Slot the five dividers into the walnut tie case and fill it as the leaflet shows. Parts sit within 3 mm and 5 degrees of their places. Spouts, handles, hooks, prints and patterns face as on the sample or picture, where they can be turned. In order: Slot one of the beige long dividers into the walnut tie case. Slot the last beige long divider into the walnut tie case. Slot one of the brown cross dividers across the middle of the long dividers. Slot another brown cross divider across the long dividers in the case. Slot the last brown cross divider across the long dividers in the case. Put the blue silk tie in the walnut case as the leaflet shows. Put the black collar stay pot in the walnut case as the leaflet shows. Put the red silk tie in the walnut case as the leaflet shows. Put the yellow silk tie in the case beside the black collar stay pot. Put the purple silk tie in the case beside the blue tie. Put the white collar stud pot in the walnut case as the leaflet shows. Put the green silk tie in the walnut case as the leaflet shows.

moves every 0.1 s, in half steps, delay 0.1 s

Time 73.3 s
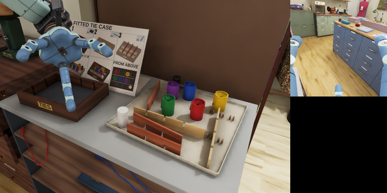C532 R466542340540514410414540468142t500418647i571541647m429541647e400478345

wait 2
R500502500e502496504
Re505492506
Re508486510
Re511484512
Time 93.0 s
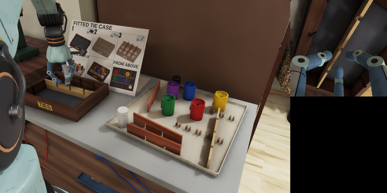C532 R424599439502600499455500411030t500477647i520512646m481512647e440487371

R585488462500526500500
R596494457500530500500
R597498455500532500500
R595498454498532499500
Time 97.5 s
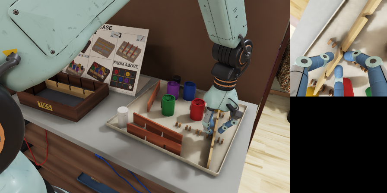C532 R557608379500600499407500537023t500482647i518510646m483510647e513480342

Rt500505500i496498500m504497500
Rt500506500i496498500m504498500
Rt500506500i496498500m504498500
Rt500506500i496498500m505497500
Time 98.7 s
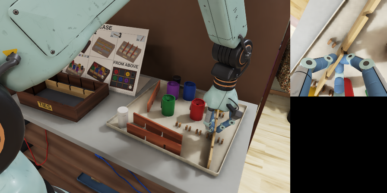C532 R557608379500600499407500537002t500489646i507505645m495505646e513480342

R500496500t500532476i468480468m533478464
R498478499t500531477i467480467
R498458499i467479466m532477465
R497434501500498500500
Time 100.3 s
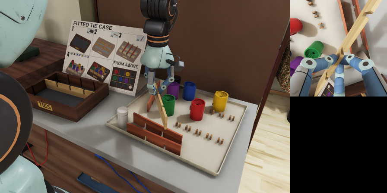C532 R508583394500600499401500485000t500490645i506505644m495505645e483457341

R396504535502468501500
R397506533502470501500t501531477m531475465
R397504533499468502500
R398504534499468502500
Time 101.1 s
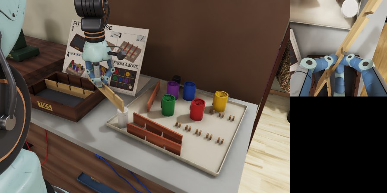C532 R462586409501600499420500440000t500490645i505505644m495505645e462459350

R398504534502470501500
R398504534502468501500
R398504534499468502500
R397504533499468502500
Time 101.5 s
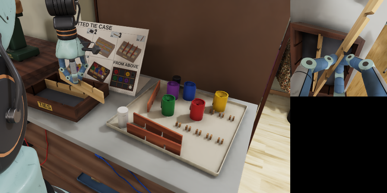C532 R439586416501600499437500422000t500490646i505505644m495505645e451463355

R401504534502470501500
R413508530502474501500
R434514522500480500500t501531477
R459524513502488501500t501531477
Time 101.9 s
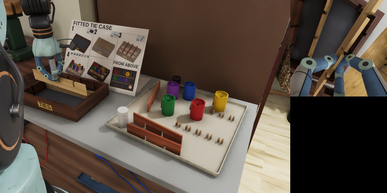C532 R419588423501600499455500411000t500490646i505505644m495505645e440469359

R481528506501494503500t501531477
R493518503t501531477m529474466
Rt501531477
R500500500t502531477
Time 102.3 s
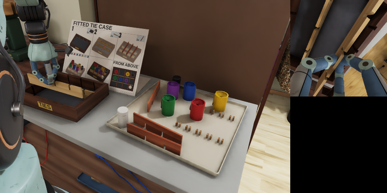C532 R415592424500600499459499409000t500490646i505505644m495505645e436474362

Rt502531477i468480467
Rt502531477m529473466
R499506502501498503500t502531477
R501512503t502531477
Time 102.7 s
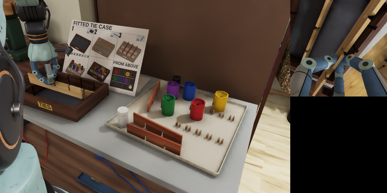C532 R415593424500600499459499409000t500490646i505505644m495504645e436474362

R501514503501498503500t502531477
R500512500t502531477
R501510498t502531477
R504508498t502531477
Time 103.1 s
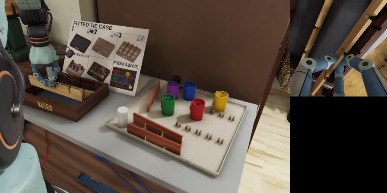C532 R415595424498600500460499408000t500490646i505505644m495504645e437475363

R503508499t502531476
R501512498498500499500t502531476
R500518500498500496500t502531476m529473466
R499524502496500495500t502531477
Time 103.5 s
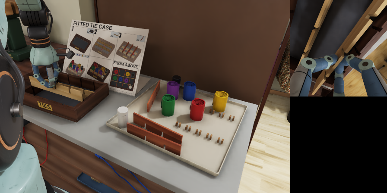C532 R415596424499600500460499408000t500490645i505505644m495504645e437476364

R500524500t500531478m534479463
R500524500
hold
hold
R498508499m534478464
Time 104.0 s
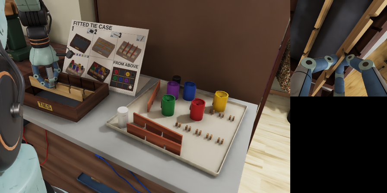C532 R415596425500600499460499408000t500490645i505506644m495505645e436477364

R498496499
R500490500497496501500
R502484501499492502500
hold
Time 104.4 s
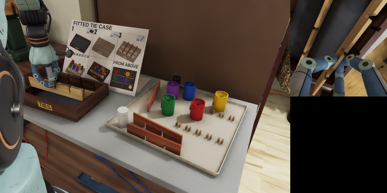C532 R415595424500600498461498408000t500490645i505505644m495505645e436476364

R500496500
hold
hold
R500502500499502497500
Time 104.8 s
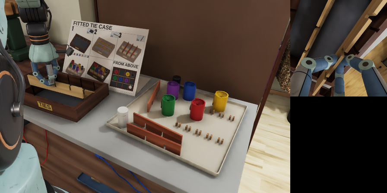C532 R415594425500600498463498407000t500490645i505505644m495505645e436476363

R500506500
R498510499499502497500
R498510499
R497508501
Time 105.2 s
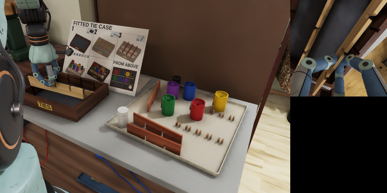C532 R415595425502600497462498407000t500490645i505505644m495505645e436477364

R497508501
R499510502
R500510500
R501512498501500503500
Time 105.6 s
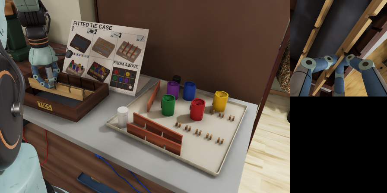C532 R414597425502600497462498408000t500490645i505505644m495505645e435478364

R503514499501500506500
R503508499502500504500
hold
R500500500
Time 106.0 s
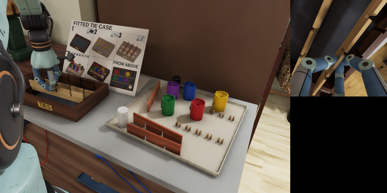C532 R415599425499600498462498408000t500490645i505505644m495505645e436479365

hold
hold
hold
R500510500
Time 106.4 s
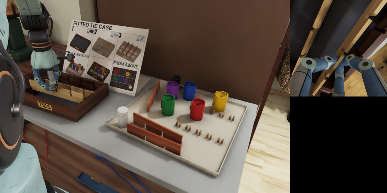C532 R415599425499600498462498408000t500490645i505505644m495505645e436478365

R500522500
R500528500
R500526500
R500522500
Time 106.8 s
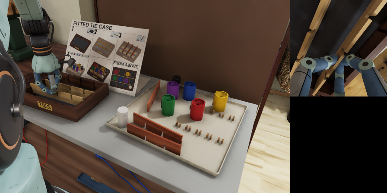C532 R415604425499600498462498408000t500490645i505505644m495505645e436481366

R500516500
hold
R501504498
hold
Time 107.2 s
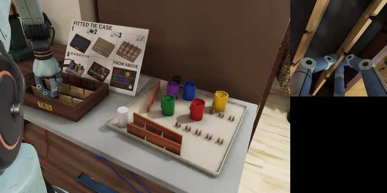C532 R415607425499600499462498408000t500490645i505505644m495505645e435483368

hold
R500500500t500517491i482488486m520487485
Rt500501500i499500500m501500500
Rt500498500i502501500m498501500
Rt500496500i503502500m497502500
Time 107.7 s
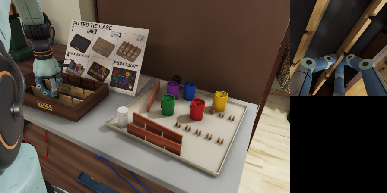C532 R415607425499600499462498408002t500489646i506506644m495505646e435483368

Rt500489499i509504500m489505499
Rt500487500i511504501m488505500
Rt500491501i510504502
R500490500t500498501i507502502m494502501
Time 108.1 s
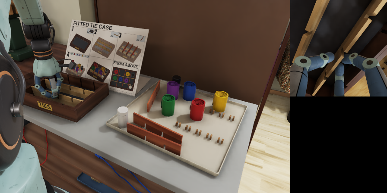C532 R415607425499600498462498408019t500479646i512509645m487509645e435483368

R500472500m497501501
R506458499500502500500
R519454501500508500500
R542460502500518500500
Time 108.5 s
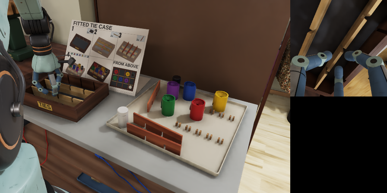C532 R415602425499600499461498408029t500477647i519511647m481511646e436480366

R570474505500532500500
R590486507498540499500
R600494506498542499500
R603496506500544500500
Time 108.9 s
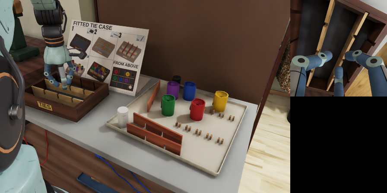C532 R429595426499600499443498418029t500477647i519511647m481512647e444475364

R601498505500546500500
R601498505499546497500
R603498506499544497500
R603498506501544498500
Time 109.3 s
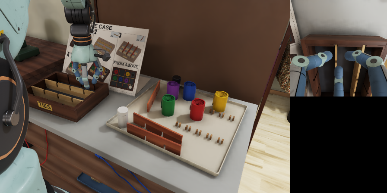C532 R452595427499600499418498443029t500477647i519511647m481512647e456474364

R603500506501544498500
R603500506498546499500
R600498506498546499500
R603498506501546498500
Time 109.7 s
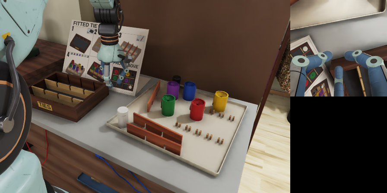C532 R475594429499600499404499474029t500477647i519511647m481512647e467475364

R603498506501544498500
R599498505501542498500
R589498505501538498500
R574498502499532497500
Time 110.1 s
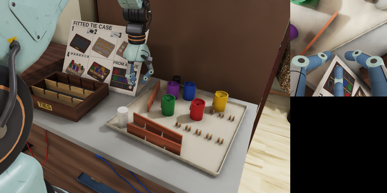C532 R497594430499600500400499508029t500477647i519511647m481512647e479479364

R554500503499524497500
R532500503500516500500
R514500500
hold
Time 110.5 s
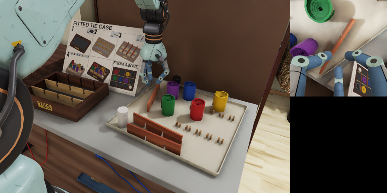C532 R510594431499600499404500527029t500477647i519511647m481512647e485483364

hold
hold
R499518502
R499538502
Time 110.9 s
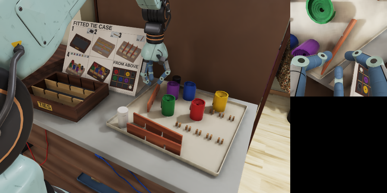C532 R510594431499600499404500528029t500477647i519511647m481512647e485483364

R499546502
R499546502
R500542500
R500534500
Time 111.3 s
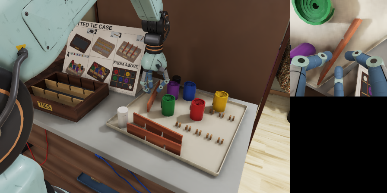C532 R510604431499600499404500527029t500477647i519511647m481512647e486488366

R500518500
hold
hold
hold
Rt500505500i496498500m504497500
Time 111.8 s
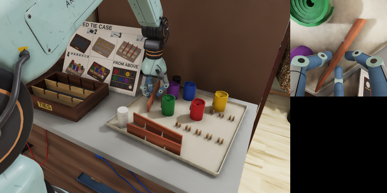C532 R510607431499600499404500527029t500477647i519511647m481512647e486491368

hold
Rt500505500i496497500m504497500
Rt500505500i496497500m505497500
Rt500505500i496497500m505498500
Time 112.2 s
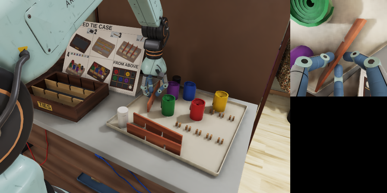C532 R510607431499600499404500527020t500482647i515509647m484509647e486491368

Rt500505500i495498500m505498500
Rt500505500i495498500m505497500
Rt500505500i495497500m505497500
Rt500499500i497498500m505497500
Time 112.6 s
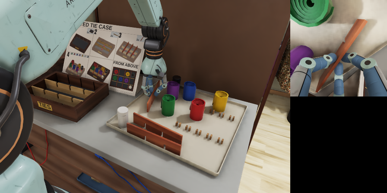C532 R510607431500600499404500527010t500487647i511507647m489507647e486491368

Rt500507496i491494494m509494494
Rt500520488i476486482m523486482
Rt500531478i467480467m533480467
R500490500t500532476i466479464m534479464
